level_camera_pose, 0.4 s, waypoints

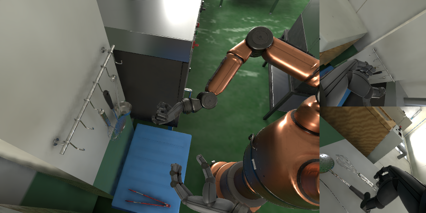R -26 717 382, -93 13 35, -36 -8 -93, 28, tips 13 12 91, 13 67 91, 6 37 62, -9 33 56. L 57 428 101, -27 -9 96, 83 -53 18, 46, tips 12 -10 104, 18 -68 105, 3 -68 105, -11 -69 102. Camera 2175, 0 87 49, 100 0 0
R494679346407513535464492407028t500500500i500500500m500500500r500500500 L514607275473491596583447518046t500500500i500500500m500500500r500500500

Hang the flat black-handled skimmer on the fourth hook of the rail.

Ri500501500m500500499r500500501 Li500500499
